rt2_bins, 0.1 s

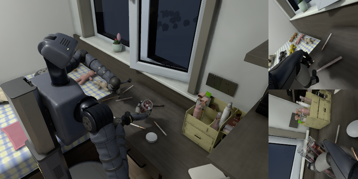R 464 -165 154, 90 37 25, 44 -81 -39, 35, tips 15 22 125, 21 81 127, 4 63 125, -12 76 121, -28 83 109. L 499 132 49, 9 -5 -99, -48 -88 0, 12, tips 18 -28 106, 17 -66 108, 7 -44 74, -10 -40 66, -21 -39 60. Base. Camera -226 -704 880, 60 55 -57, 68 -74 0

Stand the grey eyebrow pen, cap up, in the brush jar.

0 128 128 128 128 128 128 202 128 128 128 128 128 128 128 128 128 128 131 129 128 128 128 128 128 128 128 128 128 224 128 128 128 128 128 128 128 128 128 128 128 128 128 128 128 128 128 128
